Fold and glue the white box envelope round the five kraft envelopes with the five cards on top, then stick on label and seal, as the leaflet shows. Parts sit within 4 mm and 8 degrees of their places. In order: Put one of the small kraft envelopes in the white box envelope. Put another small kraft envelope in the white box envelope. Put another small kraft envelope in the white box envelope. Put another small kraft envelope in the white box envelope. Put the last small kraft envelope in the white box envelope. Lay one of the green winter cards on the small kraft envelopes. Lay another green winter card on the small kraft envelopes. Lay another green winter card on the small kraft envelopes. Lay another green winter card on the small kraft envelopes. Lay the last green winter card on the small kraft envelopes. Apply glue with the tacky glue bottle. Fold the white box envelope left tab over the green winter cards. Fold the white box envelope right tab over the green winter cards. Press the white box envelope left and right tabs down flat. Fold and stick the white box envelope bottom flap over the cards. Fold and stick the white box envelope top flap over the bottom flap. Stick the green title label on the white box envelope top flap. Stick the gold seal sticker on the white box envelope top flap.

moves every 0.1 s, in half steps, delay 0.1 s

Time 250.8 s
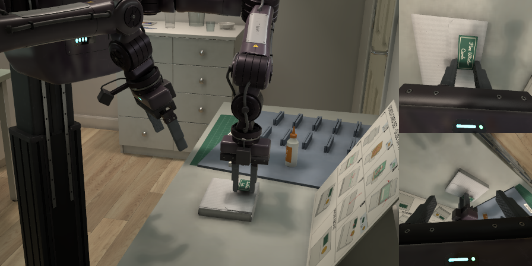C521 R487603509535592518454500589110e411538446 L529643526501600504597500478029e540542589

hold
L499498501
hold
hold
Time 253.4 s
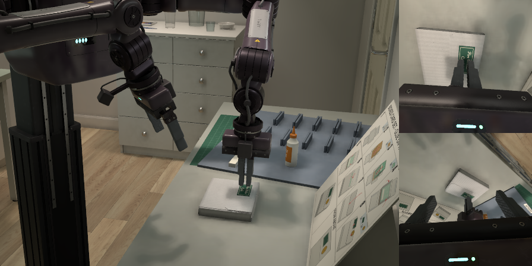C521 R487603509535592518454500589110e411539446 L530641532500600501597500478006e541540597

hold
L500484511500502500503
L502472528500506500508
L505480561499514499500
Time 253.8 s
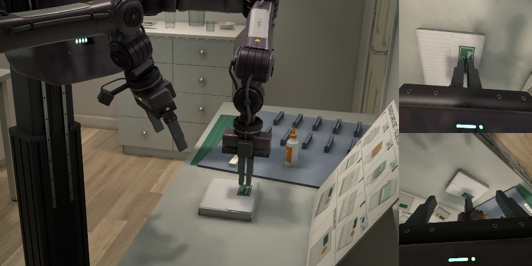C521 R487603509535592518454500589110e411539446 L530640532500600501597500477006e541539598

L508496594500524500516
L509504609500528500500e491492602
L510506611500528500507e482490601
L510506611500526500500
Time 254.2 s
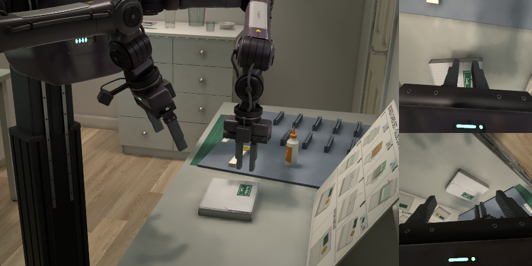C521 R487603509535592518454500589110e410539446 L532638550500600500593500462022e540537616

L509504612500526500507
L507504611500528500500
L509504609500528500506
L507504608503528500500
